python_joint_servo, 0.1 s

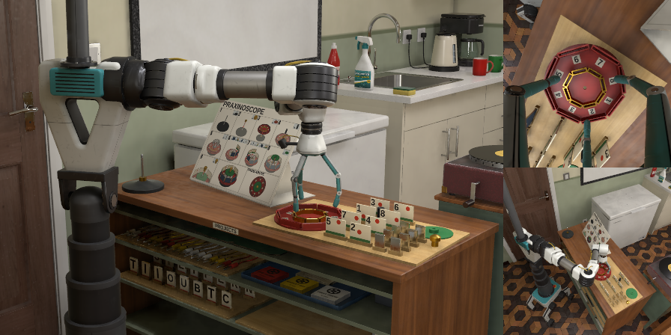R joints 69 100 -84 126 83 -74 53, 345 -525 878, 0 0 -100, 90 -44 0, 123, tips 0 -68 200, 59 34 200, -59 35 200. Torso joints 365. Base. Camera -1827 -902 1543, 94 24 -25, 24 -97 0
arm.servo_j([1.199, 1.753, -1.463, 2.207, 1.445, -1.298, 0.932])
arm.gripper.move(0.123)
arm.move_thumb(0.000, -0.068, 0.200)
arm.move_index(0.059, 0.034, 0.200)
arm.move_middle(-0.059, 0.035, 0.200)
torso.move(0.365)
base.move(0.000, 0.000, 0.000)

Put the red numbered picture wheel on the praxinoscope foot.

arm.servo_j([1.193, 1.757, -1.471, 2.211, 1.438, -1.286, 0.934])
arm.gripper.move(0.124)
arm.move_index(0.058, 0.034, 0.200)
arm.move_middle(-0.059, 0.034, 0.200)
